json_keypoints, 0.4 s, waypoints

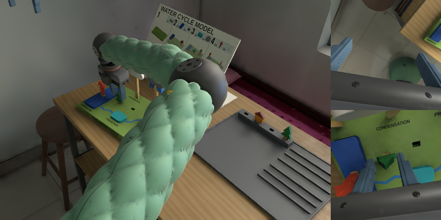R 898 172 65, 14 -3 -99, -24 -97 0, 37. L 876 523 336, 0 0 -100, 0 -100 0, 110. Camera 123 -431 776, 69 36 -63, 47 -88 0
{"right": {"points": [881.2, 175.7, 184.0, 904.6, 200.1, 65.3, 890.7, 144.3, 65.1]}, "left": {"points": [875.9, 522.6, 456.0, 875.7, 457.7, 336.0, 875.6, 587.7, 336.1]}}

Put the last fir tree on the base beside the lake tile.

{"right": {"points": [889.2, 133.1, 282.9, 913.1, 158.9, 164.1, 897.7, 99.5, 164.0]}, "left": {"points": [875.4, 522.4, 456.7, 875.1, 457.3, 336.7, 875.1, 587.3, 336.7]}}
